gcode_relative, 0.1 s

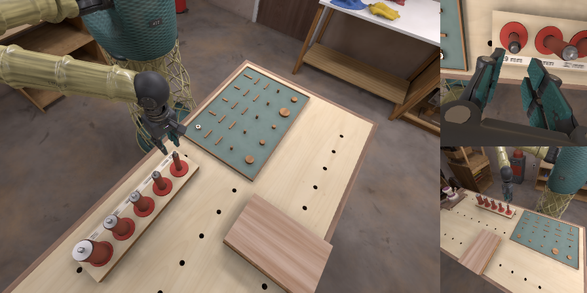R 695 -266 1097, 1 -1 -100, 8 -100 1, 35. Base. Camera 1072 -383 1697, -37 35 -86, 63 78 4

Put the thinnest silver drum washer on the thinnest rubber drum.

G91 G1 X-10.4 Y20.0 Z-2.9 A-0.1 B-0.1 C0.6 S38.5
